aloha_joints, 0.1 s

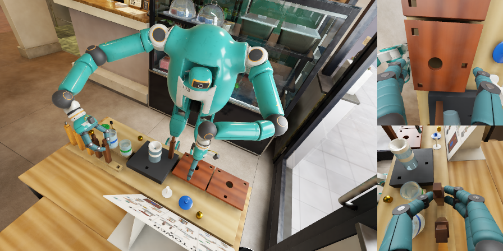R joints 46 66 -40 77 118 -64 13, 515 -289 138, 14 69 -71, 98 -20 0, 17, tips 0 -19 145, 12 15 147, -12 15 147. L joints 62 41 -62 102 -117 89 58, 421 109 70, -1 -1 -100, 98 -19 -1, 126, tips 0 75 145, 12 -74 146, -12 -74 146. Torso joints 468. Base. Camera 923 95 751, -74 -9 -67, -25 96 15
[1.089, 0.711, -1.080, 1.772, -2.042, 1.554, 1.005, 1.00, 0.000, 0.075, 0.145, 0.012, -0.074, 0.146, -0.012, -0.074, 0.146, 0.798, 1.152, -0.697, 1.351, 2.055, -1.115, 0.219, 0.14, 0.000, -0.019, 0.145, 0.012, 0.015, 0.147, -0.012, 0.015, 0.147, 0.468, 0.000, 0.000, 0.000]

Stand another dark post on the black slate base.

[1.089, 0.711, -1.080, 1.772, -2.042, 1.553, 1.005, 1.00, 0.000, 0.075, 0.145, 0.012, -0.074, 0.146, -0.012, -0.074, 0.146, 0.798, 1.152, -0.697, 1.351, 2.055, -1.115, 0.219, 0.02, 0.000, -0.009, 0.141, 0.012, 0.008, 0.143, -0.012, 0.007, 0.144, 0.468, 0.000, 0.000, 0.000]
